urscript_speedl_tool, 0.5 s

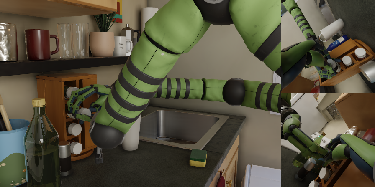R -197 221 824, -63 67 -39, -45 -73 -51, 37, tips 13 22 148, 25 71 144, 5 77 145. L -175 206 792, -75 -1 66, -66 -6 -75, 35, tips 17 -18 147, 23 -69 144, 5 -67 144. Camera 388, 0 17 98, 100 0 0

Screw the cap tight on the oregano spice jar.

speedl(in_tool([0.000, 0.000, 0.000, 0.00, 0.00, 0.00]), a=5) # right
rq_move(208) # right
set_thumb([0.000, 0.000, 0.000]) # right
set_index([0.000, 0.000, 0.000]) # right
set_middle([0.000, 0.000, 0.000]) # right
speedl(in_tool([0.000, 0.000, 0.000, 0.00, 0.00, 0.00]), a=5) # left
rq_move(212) # left
set_thumb([0.000, 0.000, 0.000]) # left
set_index([0.000, 0.000, 0.000]) # left
set_middle([0.000, 0.000, 0.000]) # left
